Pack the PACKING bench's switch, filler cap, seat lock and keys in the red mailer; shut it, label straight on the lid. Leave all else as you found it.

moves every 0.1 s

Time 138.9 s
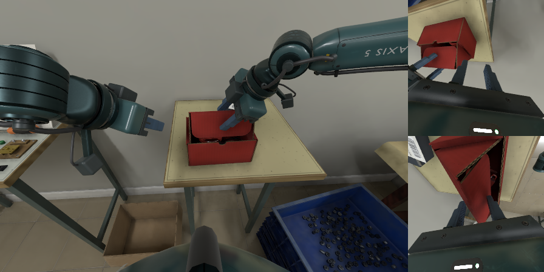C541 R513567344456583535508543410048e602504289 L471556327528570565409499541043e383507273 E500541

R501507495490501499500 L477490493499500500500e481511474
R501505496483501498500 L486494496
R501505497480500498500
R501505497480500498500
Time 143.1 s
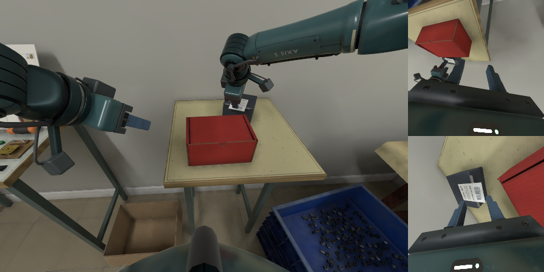C541 R531571380521582553469557424046e573504303 L465554325528571565409499541050e378510266 E500541

hold
hold
hold
R502509504
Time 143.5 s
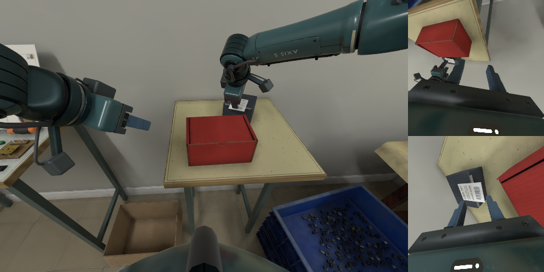C541 R531571380521582553469557424046e573504303 L465554325528571565409499541050e378510266 E500541

R504517509500499500500
R505520512
R505517511
R504514509
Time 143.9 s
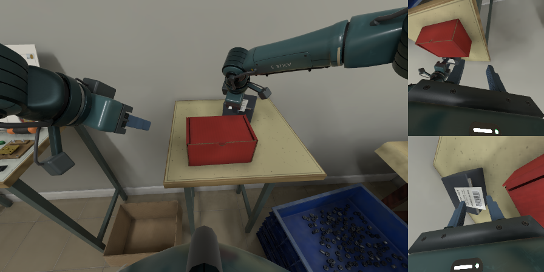C541 R533579384521582553470557424046e573509306 L465554325528571565409499541050e378510266 E500541

R503511507500500500486e501512505
R502504506e501508503
R502499506500500500474e501504501
R502496506
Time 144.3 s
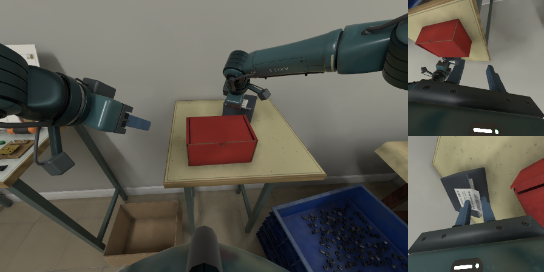C541 R534581387521582553470557423024e573512307 L465554325528571565409499541050e378510266 E500541

R502496505
hold
R500499501
R500500500501500500484
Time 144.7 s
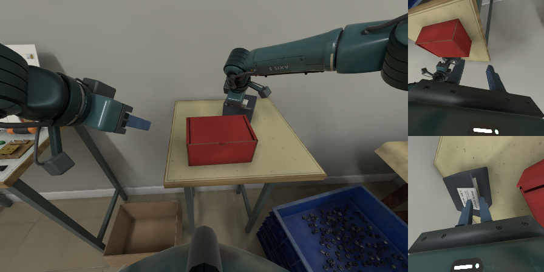C541 R534580389521582553470557423012e573513307 L465554325528571565409499541050e378510266 E500541

R500500500
hold
hold
R501500501
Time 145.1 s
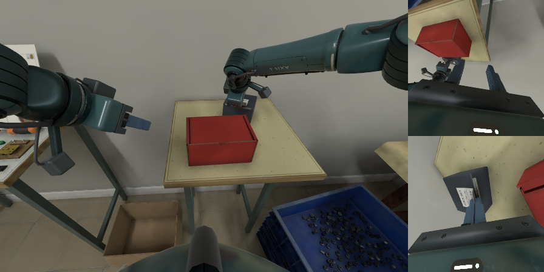C541 R534580389521582554470557424000e573513307 L465554325528571565409499541050e378510266 E500541

R501494502
R501488504
R502483505
R502479506
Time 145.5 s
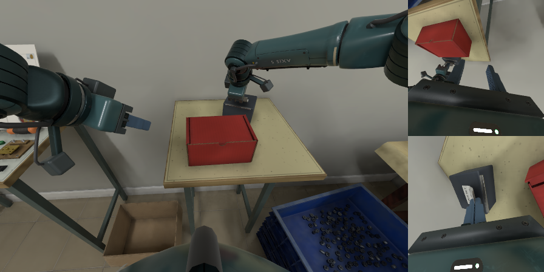C541 R535576390520582554470557424000e573512307 L465554325528571565409499541050e378510266 E500541

R503474506
R501470504
R498465495
R495462488
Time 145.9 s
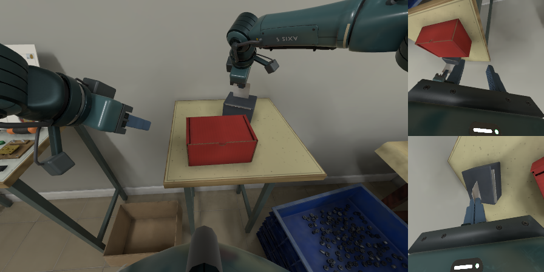C541 R535561390520582554470558424000e573507305 L465554325528571565409499541050e378510266 E500541

R497475490
R499492497
hold
hold
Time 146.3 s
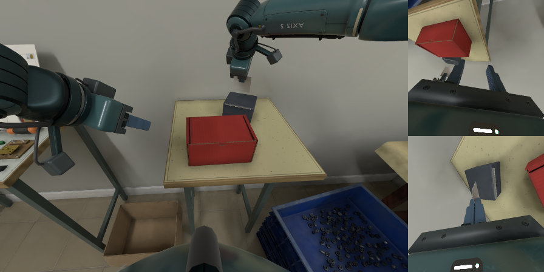C541 R534556389521582554470558424000e573504303 L465554325528571565409499541050e378510266 E500541

R491500481501494499500
R481500463502488499500
R477500456503486500500e519482483
R477501456503486500500
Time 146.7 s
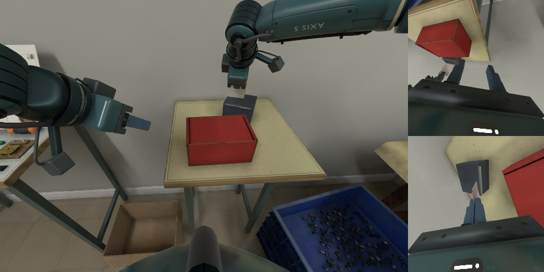C541 R527557374512580559483560422000e579499298 L465554325528571565409499541050e378510266 E500541

R478501456502485500500
R478501456502485500500
R478502456503486500500
R478505459502487499500e504491491
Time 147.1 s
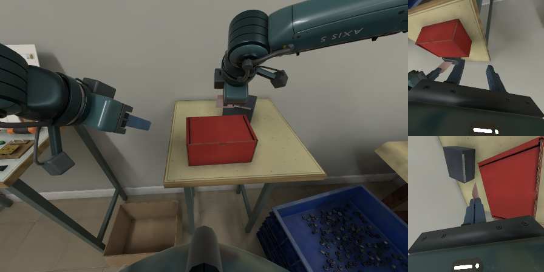C541 R517557355499577564500564423000e584494293 L465554325528571565409499541050e378510266 E500541

R485511472501491499500e500495496
R493518485500495500500
R498522490
R500522489 L500500500
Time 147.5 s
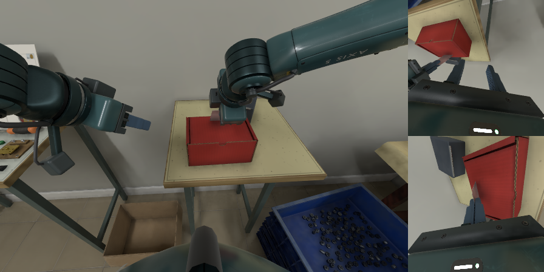C541 R514565347495577564506564423000e584494292 L465554325528571565409499541050e378510266 E500541

R500520489500500500500
R501519491
R501518494
R501515497
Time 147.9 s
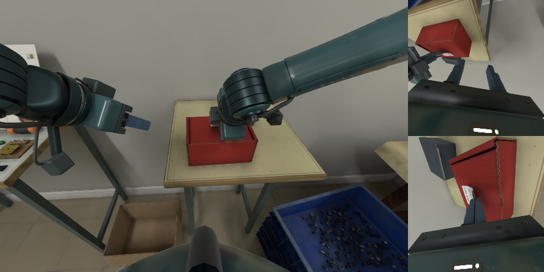C541 R514573344495577564506564424000e584497295 L465554325528571565409499541050e378510266 E500541

R500508499
hold
hold
hold
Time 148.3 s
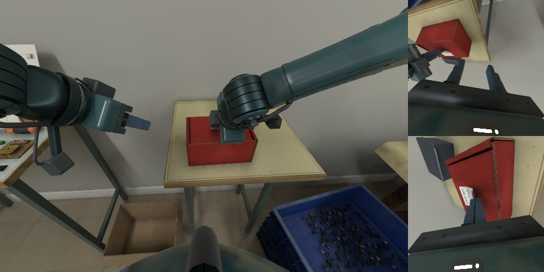C541 R514574344495577564506564424000e583498296 L465554325528571565409499541050e378510266 E500541

R500500500500500500513
hold
hold
hold
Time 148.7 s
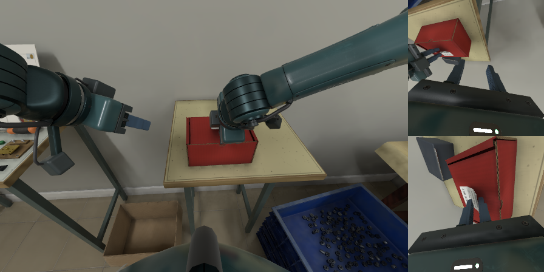C541 R514574344495577564506564424013e583498296 L465554325528571565409499541050e378510266 E500541

R500498498
R501495494e499493495
R501491490
R501488487
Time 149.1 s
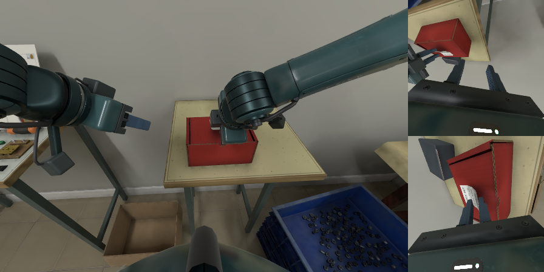C541 R515571341495577564506564424013e584496294 L465554325528571565409499541050e378510266 E500541

R501490494494500499487
R500494508484500498500
R499497519477500498500
R498498521474500498500
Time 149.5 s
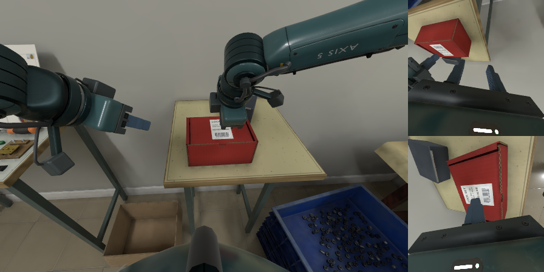C541 R515569345497590543507544410000e584496294 L465554325528571565409499541050e378510266 E500541

R498498520474500498500
R498497519474500498500
R499502520477500499500
R498510521484500499500
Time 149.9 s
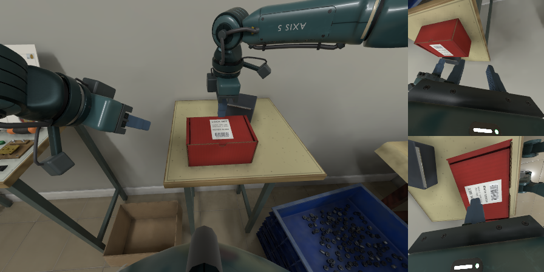C541 R514569353499600509507509401000e576505303 L465554325528571565409499541050e378510266 E500541

R499517518491500499500
R500519511
R500517504500500500500
R500514501
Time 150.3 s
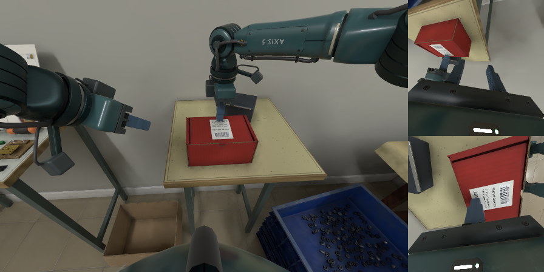C541 R513576357500600504508504400000e571512307 L465554325528571565409499541050e378510266 E500541

R500509501
R500504501
R500502501
R500497501
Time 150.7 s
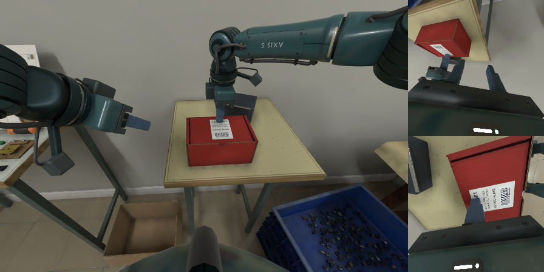C541 R513577357500600504508504400000e571512307 L465554325528571565409499541050e378510266 E500541

R501495493
R502497478
R502502476
R501506487
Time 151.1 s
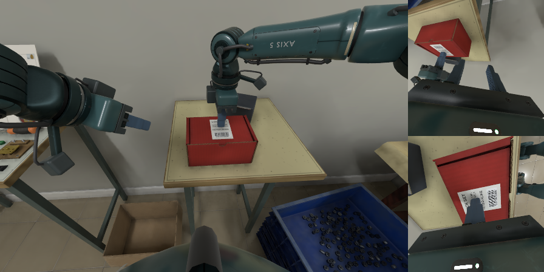C541 R514576351500600504507504400000e575510306 L465554325528571565409499541050e378510266 E500541

R500508497
Re499499500
R500502500
R500497500
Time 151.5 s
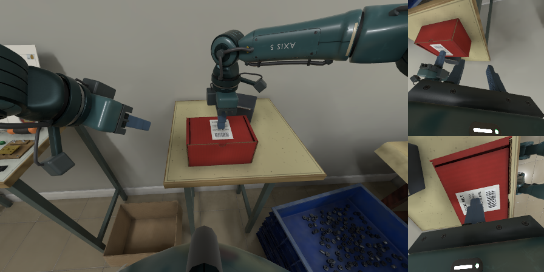C541 R514578350500600504507504400000e575509305 L465554325528571565409499541050e378510266 E500541

R500495493
R501497479
R502502476
R502507487
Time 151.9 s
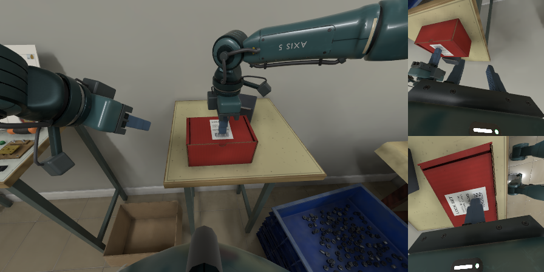C541 R515577343500600504507504400000e578507303 L465554325528571565409499541050e378510266 E500541

R500508497
hold
hold
R501490500
R504475500500500500531
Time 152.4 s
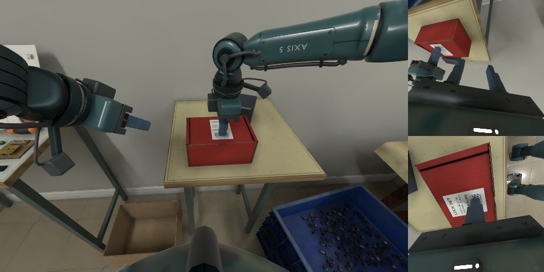C541 R515577342500600504507504400000e579507303 L465554325528571565409499541050e378510266 E500541

R510461499e508483488
R516456497500500500540e512482485
R521453496499500500540e515483483
R523456496499500500540
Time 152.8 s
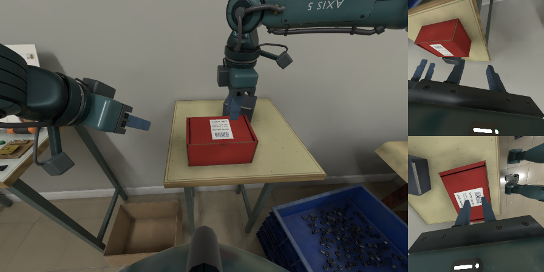C541 R521558341500600504507504400030e584500297 L465554325528571565409499541050e378510266 E500541

R515472498500500500536
R505491499
hold
hold
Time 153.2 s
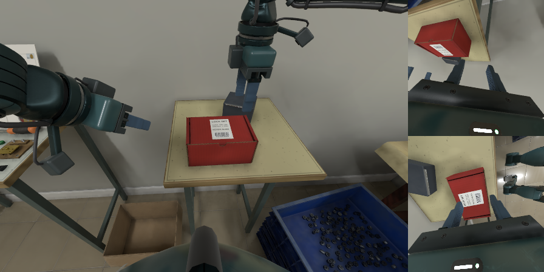C541 R525551340500600504507504400066e586498294 L465554325528571565409499541050e378510265 E500541

R500500500
hold
hold
hold
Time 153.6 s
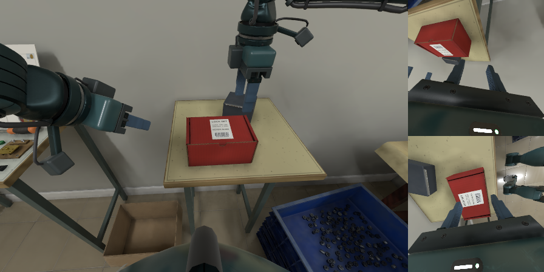C541 R525551341500600504507504400066e586498294 L465554325528571565409499541050e378510266 E500541

hold
hold
hold
hold
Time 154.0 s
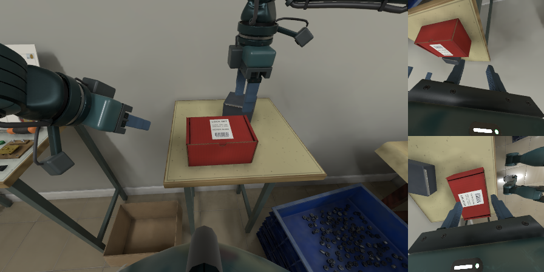C541 R525551341500600504507504400066e586498294 L465554325528571565409499541050e378510266 E500541

done
